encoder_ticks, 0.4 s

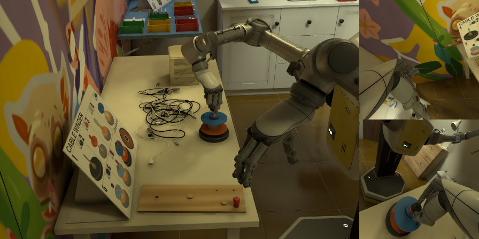R joints 82 76 -64 108 138 -82 -69, 521 -241 127, 0 0 -100, -50 86 0, 10, tips 16 33 134, 17 69 135, 7 48 68, -11 47 60. L joints 110 103 -67 99 -90 99 -137, 476 452 367, 1 0 -100, -91 -42 0, 104, tips 9 10 133, 25 -112 135, 6 -113 135, -11 -113 131. Torso joints 480. Base. Camera 636 1067 838, 1 -86 -50, -100 1 -3
2984,2909,1325,3281,3618,1109,1267,10,16,33,134,17,69,135,7,48,68,-11,47,60,3299,3225,1284,3176,1027,3179,488,104,9,10,133,25,-112,135,6,-113,135,-11,-113,131,480,0,0,2048

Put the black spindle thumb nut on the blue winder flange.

2978,2921,1330,3308,3603,1137,1264,0,18,46,130,19,55,131,7,48,68,-11,46,61,3299,3225,1284,3176,1027,3179,488,104,9,10,133,25,-112,135,6,-113,135,-11,-113,131,480,0,0,2048
